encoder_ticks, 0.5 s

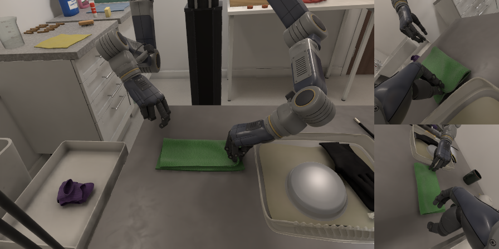R joints -1 22 2 95 30 -93 -48, 490 -111 852, 0 1 -100, 58 82 1, 43, tips 15 18 125, 24 76 126, 6 76 126, -10 40 66, -21 39 59. L joints 21 59 -61 30 99 -83 -106, 570 126 787, 1 -19 -98, 21 96 -18, 0, tips 15 -41 126, 26 -50 126, 6 -51 127, -10 -42 56, -22 -41 51. Torso joints 571. Base. Camera 1062 78 1267, -79 -14 -60, -11 99 -8
2038,2301,2071,3126,2384,985,1503,43,15,18,125,24,76,126,6,76,126,-10,40,66,-21,39,59,2283,2725,1353,2386,3172,1105,840,0,15,-41,126,26,-50,126,6,-51,127,-10,-42,56,-22,-41,51,571,0,0,2048

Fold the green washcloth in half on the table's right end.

2038,2301,2071,3125,2384,986,1503,43,15,18,125,23,76,126,6,76,126,-10,40,66,-21,38,59,2288,2722,1347,2399,3160,1119,857,23,15,-25,124,23,-63,125,7,-67,125,-10,-40,66,-22,-40,57,571,0,0,2048
